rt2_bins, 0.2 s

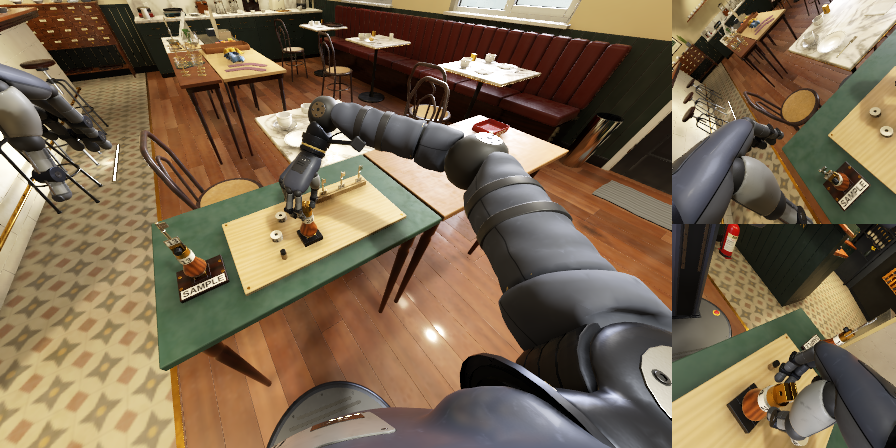R 539 -74 941, 0 1 -100, -59 81 1, 30, tips 15 24 124, 24 69 126, 7 69 125, -10 40 66, -21 39 60. L 468 217 1173, 0 0 -100, -100 0 0, 96, tips 15 12 123, 21 -106 124, 4 -106 125, -13 -107 122, -28 -104 102. Base. Camera 126 -24 1336, 64 -20 -74, -30 -95 0

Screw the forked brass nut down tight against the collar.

0 127 128 128 128 130 205 202 128 132 128 128 123 128 128 124 128 128 128 128 128 128 128 128 128 128 128 128 128 0 128 128 128 128 128 128 128 128 128 128 128 128 128 128 128 128 128 128
